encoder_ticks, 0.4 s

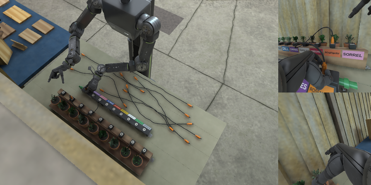R joints 31 33 -48 102 -23 -57 137, 636 -145 219, 77 48 -42, 59 -79 18, 54, tips 12 -6 105, 12 84 105, 5 37 62, -9 34 56, -18 33 50. L joints 10 1 -49 83 -54 -55 120, 520 -42 43, 60 -40 -70, -74 -62 -28, 6, tips 21 -27 88, 15 -53 91, 5 -38 53, -8 -36 47, -19 -35 43. Torso joints 823. Base. Camera 889 720 1314, -40 -30 -87, -59 80 0
2405,2421,1497,3210,1782,1404,3602,54,12,-6,105,12,84,105,5,37,62,-9,34,56,-18,33,50,2165,2059,1486,2997,1436,1418,3409,6,21,-27,88,15,-53,91,5,-38,53,-8,-36,47,-19,-35,43,823,0,0,2048

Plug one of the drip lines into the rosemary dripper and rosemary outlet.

2379,2455,1509,3242,1784,1408,3610,31,12,10,91,12,67,91,5,37,62,-9,34,55,-18,33,49,2143,2080,1497,3124,1486,1366,3312,15,14,-20,90,14,-59,91,5,-36,62,-8,-34,53,-18,-33,48,823,0,0,2048
